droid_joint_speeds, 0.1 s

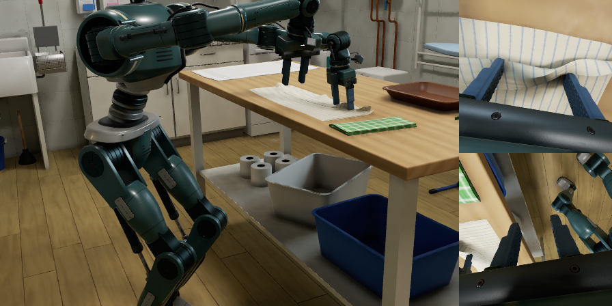R joints 98 18 -88 67 -69 95 -83, 516 -47 699, -19 20 -96, -71 -71 -1, 40. L joints 79 38 -79 66 -106 87 -112, 597 295 557, 9 8 -99, 65 -76 0, 80. Torso joints 360. Camera 860 -1364 944, -36 88 -31, 93 37 -5

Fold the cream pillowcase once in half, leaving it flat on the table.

[0.00, -0.01, 0.00, -0.01, 0.00, 0.00, -0.01, 0.64, 0.15, 0.01, 0.04, 0.03, 0.06, 0.18, -0.01, 0.27, 0.000]
